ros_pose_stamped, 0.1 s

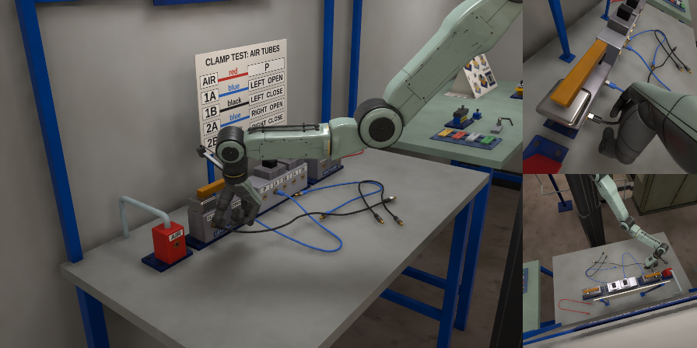R 710 -22 69, 38 19 -91, -57 -73 -39, 12, tips 22 34 129, 23 79 130, 8 52 89, -13 48 80. Base. Camera 509 1103 689, 9 -92 -38, -100 -8 -2
pose: {position: {x: 0.7096, y: -0.0220, z: 0.0695}, orientation: {x: -0.917, y: 0.334, z: -0.149, w: 0.159}}
gripper: {position: 0.0122}
thumb: {thumb_x: 0.0219, thumb_y: 0.0345, thumb_z: 0.1286}
index: {index_x: 0.0231, index_y: 0.0791, index_z: 0.1304}
middle: {middle_x: 0.0080, middle_y: 0.0523, middle_z: 0.0888}
ring: {ring_x: -0.0133, ring_y: 0.0482, ring_z: 0.0797}
base: {forward: 0.0000, left: 0.0000, turn_left: 0.000}

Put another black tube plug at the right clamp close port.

pose: {position: {x: 0.6883, y: -0.0279, z: 0.0832}, orientation: {x: -0.938, y: 0.278, z: -0.133, w: 0.157}}
gripper: {position: 0.0112}
thumb: {thumb_x: 0.0216, thumb_y: 0.0346, thumb_z: 0.1283}
index: {index_x: 0.0235, index_y: 0.0777, index_z: 0.1304}
middle: {middle_x: 0.0080, middle_y: 0.0526, middle_z: 0.0898}
ring: {ring_x: -0.0134, ring_y: 0.0480, ring_z: 0.0797}
